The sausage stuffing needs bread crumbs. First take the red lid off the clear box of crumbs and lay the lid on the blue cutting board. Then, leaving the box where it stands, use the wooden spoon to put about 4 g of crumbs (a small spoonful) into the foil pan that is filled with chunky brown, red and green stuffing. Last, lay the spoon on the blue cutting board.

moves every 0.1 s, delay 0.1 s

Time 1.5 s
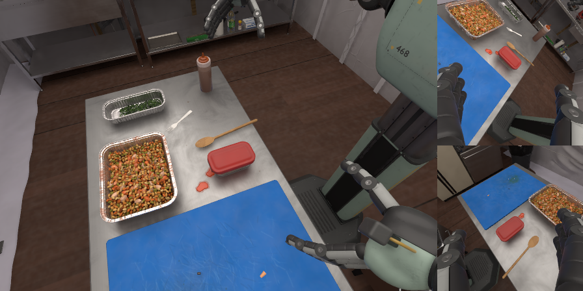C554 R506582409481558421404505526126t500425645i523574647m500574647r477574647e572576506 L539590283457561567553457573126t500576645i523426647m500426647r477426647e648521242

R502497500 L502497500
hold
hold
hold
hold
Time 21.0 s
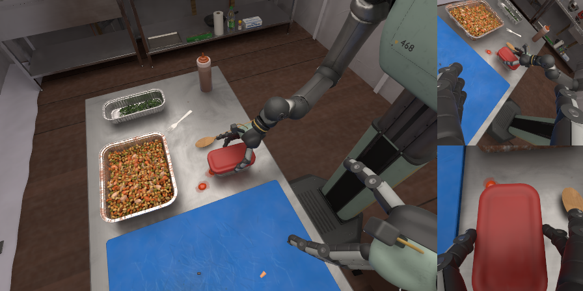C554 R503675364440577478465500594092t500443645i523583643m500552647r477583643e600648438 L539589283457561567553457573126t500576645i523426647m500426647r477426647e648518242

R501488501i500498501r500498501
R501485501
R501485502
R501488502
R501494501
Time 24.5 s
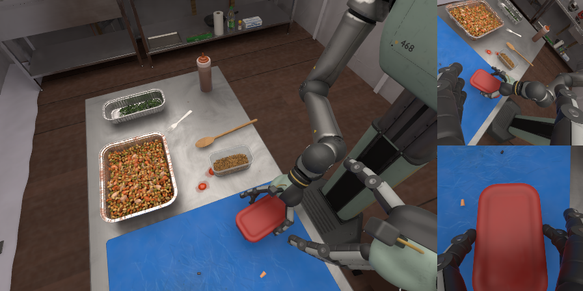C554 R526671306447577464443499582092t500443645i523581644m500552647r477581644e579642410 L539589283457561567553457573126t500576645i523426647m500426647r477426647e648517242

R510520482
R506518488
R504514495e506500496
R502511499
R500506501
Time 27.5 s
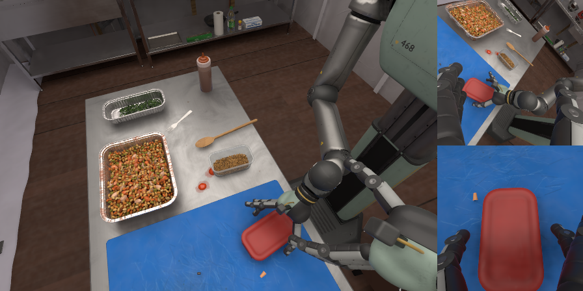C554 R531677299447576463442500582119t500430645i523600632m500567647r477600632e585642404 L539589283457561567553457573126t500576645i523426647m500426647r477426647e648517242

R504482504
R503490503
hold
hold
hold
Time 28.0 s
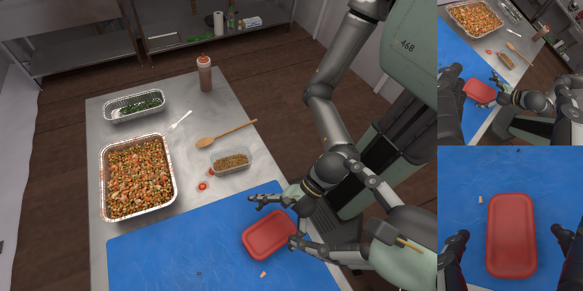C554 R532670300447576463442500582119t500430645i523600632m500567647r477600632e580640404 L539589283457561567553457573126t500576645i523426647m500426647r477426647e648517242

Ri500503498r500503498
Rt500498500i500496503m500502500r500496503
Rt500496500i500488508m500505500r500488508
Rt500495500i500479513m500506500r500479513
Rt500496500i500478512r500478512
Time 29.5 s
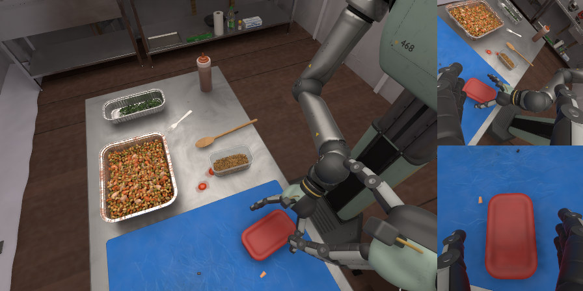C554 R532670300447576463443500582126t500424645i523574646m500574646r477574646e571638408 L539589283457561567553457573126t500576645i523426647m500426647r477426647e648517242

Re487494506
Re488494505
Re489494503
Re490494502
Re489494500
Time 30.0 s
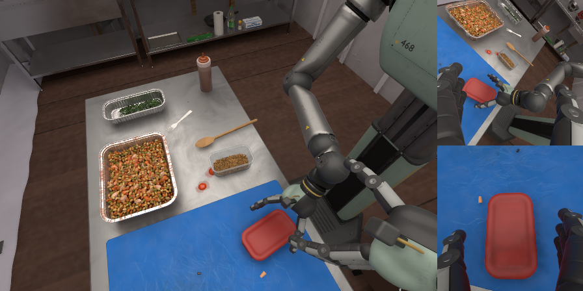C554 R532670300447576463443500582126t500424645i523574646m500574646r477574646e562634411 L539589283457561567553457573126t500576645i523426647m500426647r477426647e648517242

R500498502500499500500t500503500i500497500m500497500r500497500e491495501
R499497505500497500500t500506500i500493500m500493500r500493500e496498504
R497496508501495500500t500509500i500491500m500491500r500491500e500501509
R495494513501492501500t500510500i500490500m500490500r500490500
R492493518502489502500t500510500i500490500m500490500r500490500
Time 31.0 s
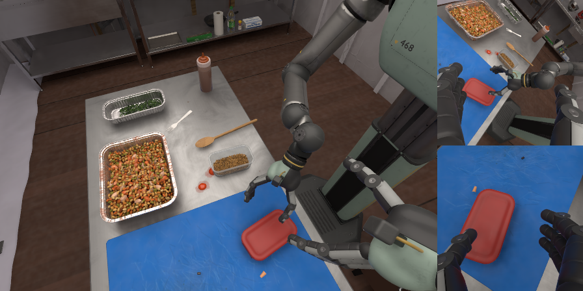C554 R526664314458576451418491557090t500442646i523549647m500550647r477549647e565637427 L539589283457561567553457573126t500576645i523426647m500426647r477426647e648517242

R487489528503482504500t500508499i500489500m500488500r500489500e507504505
R488490527503482503500t500509500i500489500m500489500r500489500e498499503
R488491527504482503500t500510500i500488500m500489500r500488500
R489492526504482502500t500511500i500488500m500488500r500488500
R490494525505482502500t500510500i500494500m500495500r500494500e470480516
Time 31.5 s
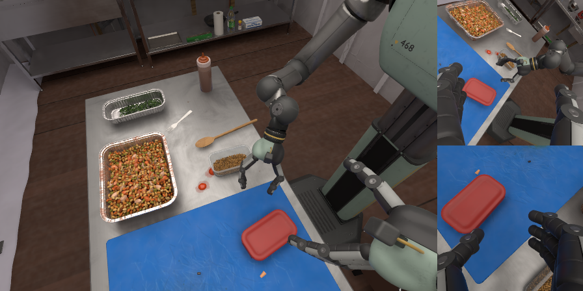C554 R520659329471577443405483526061t500454645i523532647m500533647r477532647e567638433 L539589283457561567553457573126t500576645i523426647m500426647r477426647e648517242

R491495525505481502500t500510500i500495500m500495500r500495500e462471525
R491496525505481501500t500511500i500496500m500496500r500496500e462467528
R492496525505481501500t500512500e465466526
R492496524505482502500t500502500m500498500e470466523
R492496524505482502500t500505499i500496499m500496499r500496499e474465521
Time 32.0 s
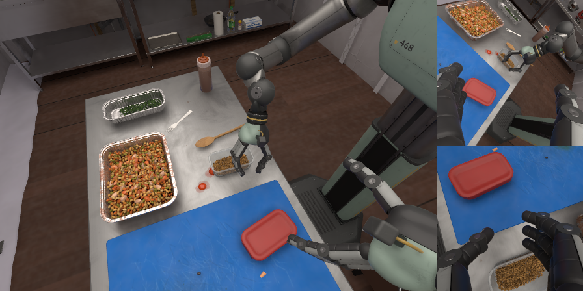C554 R515656342488581443403479490039t500468645i523525647m500525647r477525647e550624446 L539589283457561567553457573126t500576645i523426647m500426647r477426647e648517242

R492496525505482501500t500502500i500500499m500499500r500500499e476464519
R493496525505482501500i500501500r500501500e479465516
R492497525505481502500t500506499i500498500m500498500r500498500e481466514
R493499525505481503500t500501500i500501501m500501500r500501501e484467511
R494500525505482503500m500501500e486468509
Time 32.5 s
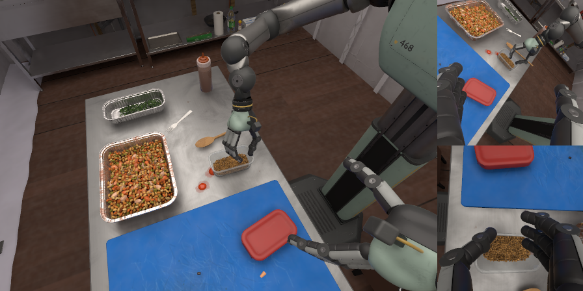C554 R511655355503586449413478456033t500472645i523523646m500523647r477523646e539606456 L539589283457561567553457573126t500576645i523426647m500426647r477426647e648518242

R496501524504482503500t500501500e488470508
R496503524504482503500i500501500r500501500e490473506
R497503524505482504500e491474504
R497503525505482504500e491473502
R497504525505482504500e492474501
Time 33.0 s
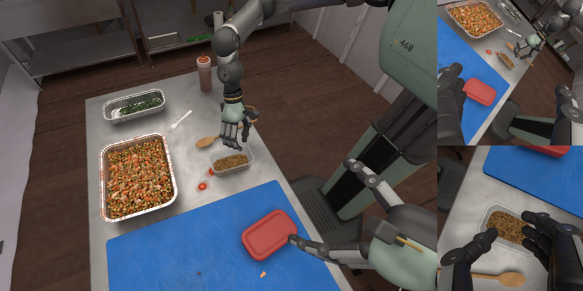C554 R509657368513591460434478428034t500473645i523525647m500524647r477525647e533590462 L539589283457561567553457573126t500576645i523426647m500426647r477426647e648518242

R497503524504482504500e493475500
R497503524504482504500e494476500
R497504525505482504500e494476498
R498504524505483504500e494478496
R498503522504482505500e495483496
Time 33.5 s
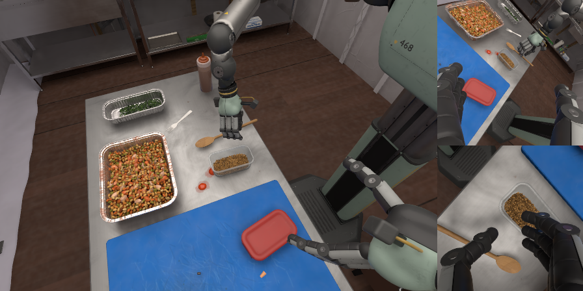C554 R508659381518595473464481409033t500473645i523525647m500524647r477525647e530576463 L539589283457561567553457573126t500576645i523426647m500426647r477426647e648517242

R499504521504482505500e496486496
R500504520504483505500e496487496
R500504518504483506500e498490498
R500505518504483507500
R500505518504483507500
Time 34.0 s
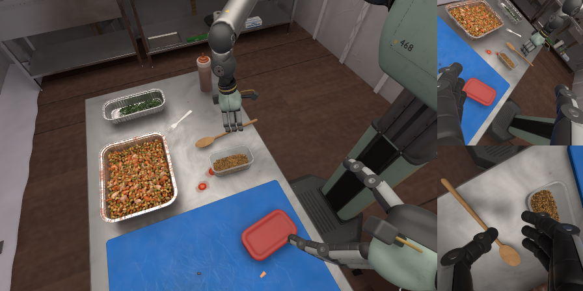C554 R507662392515598486497486401033t500473645i523525647m500524647r477525647e529568463 L539589283457561567553457573126t500576645i523426647m500426647r477426647e648517242

R501505517503482506500
R501505517503482506500
R500505517504483507500
R500506516503484507500
R501509515503486505500
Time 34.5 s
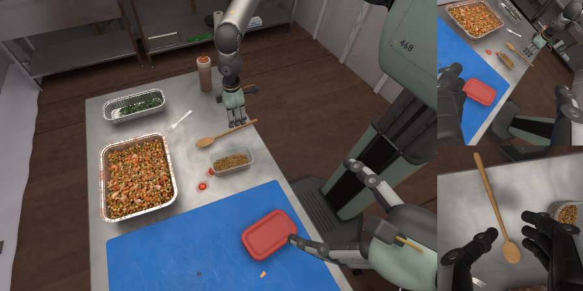C554 R506665401506600496531494405033t500473645i523525647m500524647r477525647e530567466 L539589283457561567553457573126t500576645i523426647m500426647r477426647e648518242

R502513512503488504500
R501515508502491503500
R501516506501495502500
R501514503
R501510501
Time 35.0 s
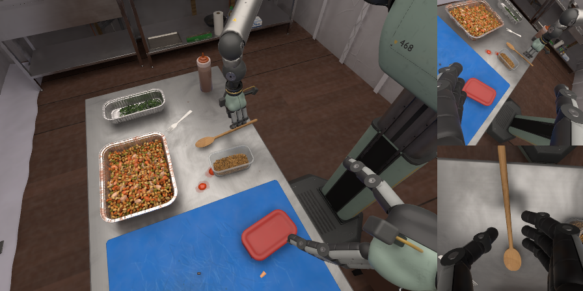C554 R506673406500600500546500411033t500473645i523525647m500524647r477525647e531569467 L539589283457561567553457573126t500576645i523426647m500426647r477426647e648518242

R501506501
hold
R501500500
hold
hold
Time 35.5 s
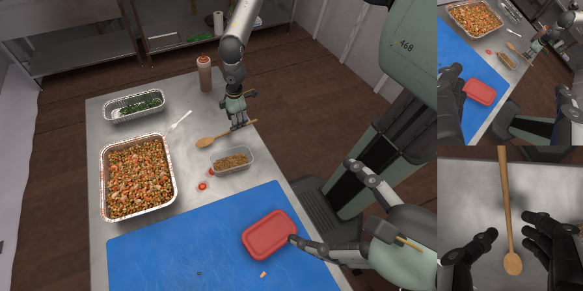C554 R506675406500600500546500411033t500473645i523525647m500524647r477525647e531571467 L539589283457561567553457573126t500576645i523426647m500426647r477426647e648518242

R501505501e498500496
R500512501
R499518502
R499521502
R500518501
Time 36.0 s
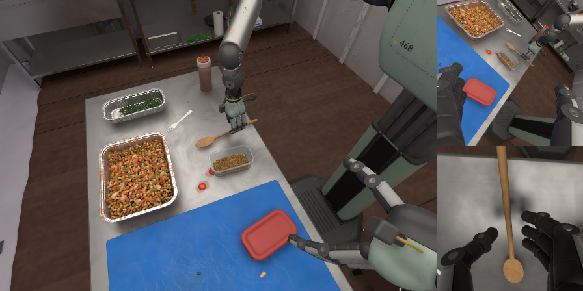C554 R506681406500600500546500411033t500473645i523525647m500524647r477525647e530572465 L539589283457561567553457573126t500576645i523426647m500426647r477426647e648518242

R501513500
R501508501
R502506501
hold
hold
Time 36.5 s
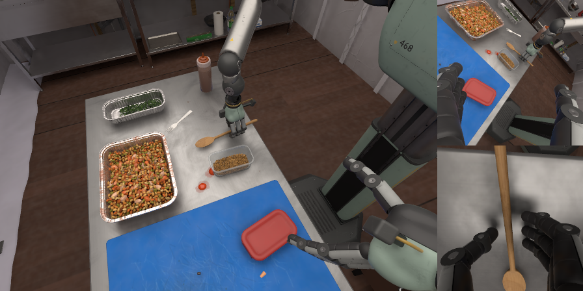C554 R506687406500600500546500411033t500473645i523525647m500524647r477525647e530576464 L539589283457561567553457573126t500576645i523426647m500426647r477426647e648518242

R500499501
hold
hold
R501500500
R501501500
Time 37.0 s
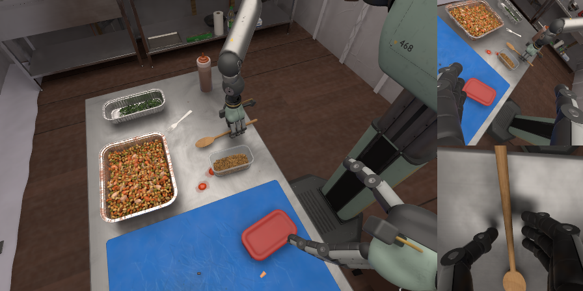C554 R505687406500600500546500411033t500473645i523525647m500524647r477525647e530576464 L539589283457561567553457573126t500576645i523426647m500426647r477426647e648518242

R501501501
R501501501
hold
R501501501
hold
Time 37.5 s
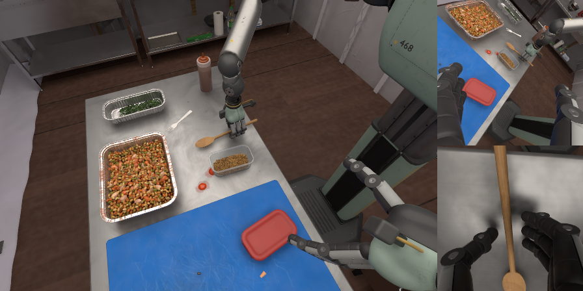C554 R506688406500600500546500411033t500473645i523524647m500524647r477525647e530577464 L539589283457561567553457573126t500576645i523426647m500426647r477426647e648518242

hold
Rt500503500i500496500m500497500r500497500
Rt500504500i500495500m500495500r500495500
Rt500504500i500495500
Rt500504500i500495500m500495500r500495500
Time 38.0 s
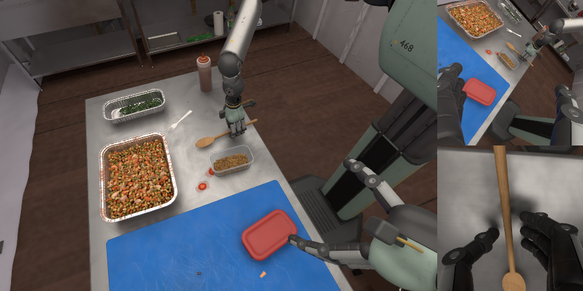C554 R506688406500600500546500411028t500476645i523521647m500521647r477522647e530577464 L539589283457561567553457573126t500576645i523426647m500426647r477426647e648518242

R501502501t500504500i500495500m500495500r500495500
Rt500504500i500495500m500495500r500495500
Rt500504500i500495500m500495500r500495500
Rt500504500i500495500m500495500r500495500
R501503502t500504500i500495500m500495500r500495500
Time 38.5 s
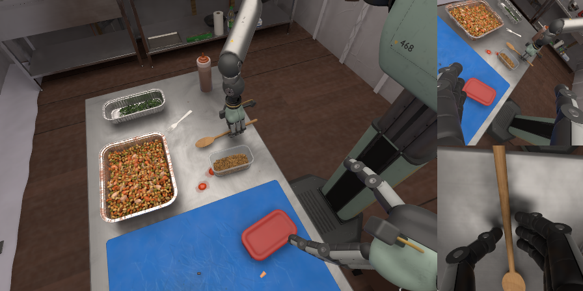C554 R506688406500600500546500411017t500480645i523515647m500515646r477515646e530577464 L540589283457561567553457573126t500576645i523426647m500426647r477426647e648518242

Rt500504500i500495500m500495500r500495500
Rt500504500i500495500m500495500r500495500
R501502501t500504500i500495500m500495500r500495500
Rt500499500i500495500m500495500r500495500
Rt500502499i500499499m500499499r500499499
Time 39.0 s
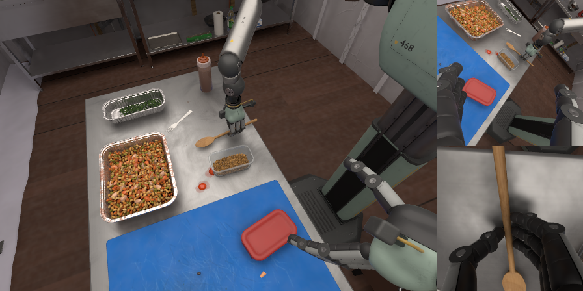C554 R506688406500600500546500411008t500483645i523509647m500509647r477509647e530577463 L539589283457561567553457573126t500576645i523426647m500426647r477426647e648518242

R501503502t500509497i500497498m500497498r500497498
Rt500515494i500495497m500495497r500495497
Rt500516493i500493497m500493497r500493497
Rt500515494
hold
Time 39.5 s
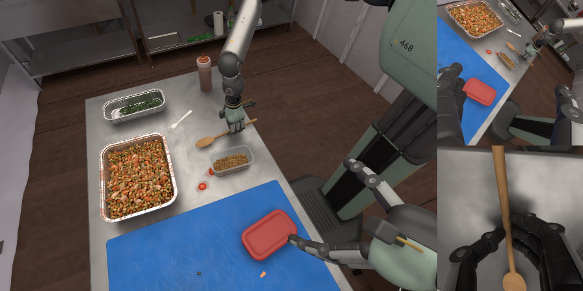C554 R505688406500600500546500411006t500485644i523508646m500508646r477509646e530577463 L539589283457561567553457573126t500576645i523426647m500426647r477426647e648518242

hold
R501501501
R501499501
R502497500
R502493500
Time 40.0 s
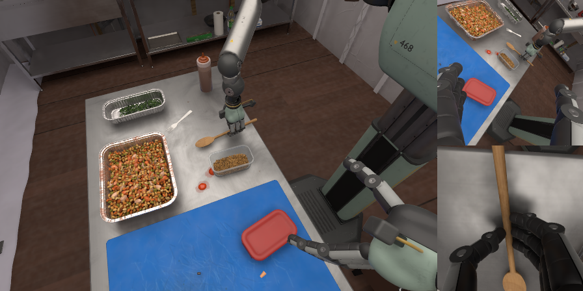C554 R505688406500600500546500411006t500485644i523508646m500508646r477509646e530577464 L539589283457561567553457573126t500576645i523426647m500426647r477426647e648518242

R502487499500501499500
R503482498501501498500
R504475496502501496500
R506471494503501495500
R508468491504502494500e492483485
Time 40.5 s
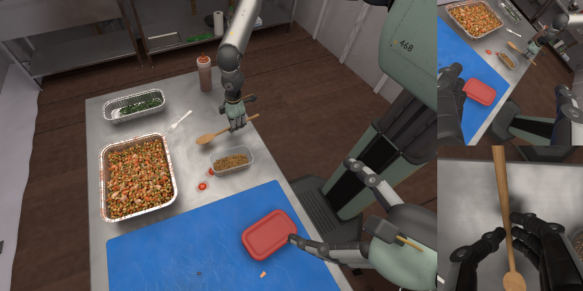C554 R507678405504600502545500411005t500485644i523508646m500508646r477509646e530573464 L539589283457561567553457573126t500576645i523426647m500426647r477426647e648518242

R511469489504502492500e489477478
R514468484504503491500e487471472
R518469481505503490500e489471467 Le497500500
R520471478505503489500e490469464
R521472477505504489500e493469461
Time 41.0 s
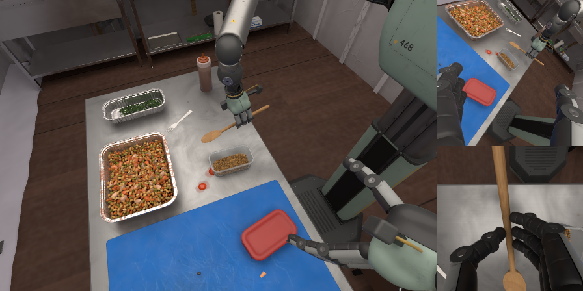C554 R514662396520598509540500409005t500485644i523508646m500508646r477509646e525560453 L539589283457561567553457573126t500576645i523426647m500426647r477426647e648517242

R522473475506505488500e495474458
R523476473506505487500e497480456
R523480472505505486500e499486455
R523482471505505485500e501488454
R522485474505504486500e502496457
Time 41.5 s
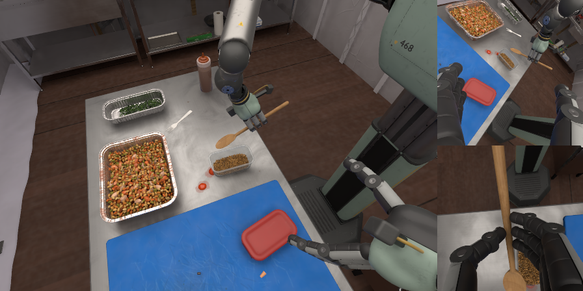C554 R526649381544589515532500405005t500485644i523508646m500508646r477509646e522547432 L539589283457561567553457573126t500576645i523426647m500426647r477426647e648517242

R518487477504503488500e503499463
R513491484503503491500e503499473
R508494491502502495500e502498484
R505497497e501499492
Re501499495
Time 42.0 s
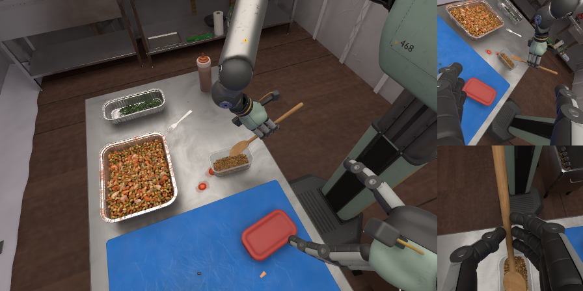C554 R534644371559579517527501404005t500485644i523508646m500508646r477509646e523545416 L539589283457561567553457573126t500576645i523426647m500426647r477426647e648517242

hold
hold
hold
hold
hold
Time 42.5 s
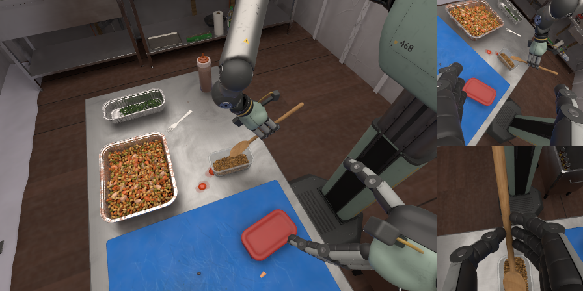C554 R534644371559579517527501404005t500485644i523508646m500508646r477509646e523545415 L539589283457561567553457573126t500576645i523426647m500426647r477426647e648517242

R502500503
hold
hold
hold
hold
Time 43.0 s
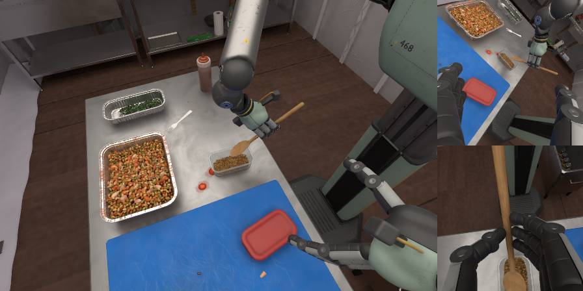C554 R534644372559579517527501404005t500485644i523508646m500508646r477509646e523545416 L539589283457561567553457573126t500576645i523426647m500426647r477426647e648517242

R500503501500500499500
R499508501500500498500
R499514501501500496500
R499518501501499496500
R498520502501499497500
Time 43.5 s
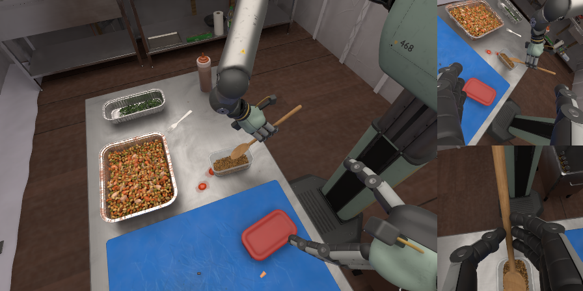C554 R533649371562576518527501404005t500485644i523508646m500508646r477509646e523548412 L539589283457561567553457573126t500576645i523426647m500426647r477426647e648517242

R498517501501500498500
R499513501500500499500
R499509502
R500504502
R501501501500500500500
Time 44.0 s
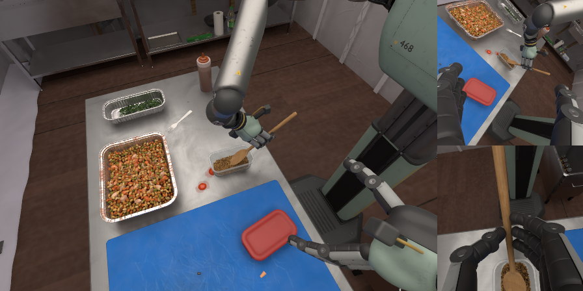C554 R532656371564574519528501404005t500485644i523508646m500508646r477509646e524555406 L539589283457561567553457573126t500576645i523426647m500426647r477426647e648517242

hold
hold
hold
R501499502
hold
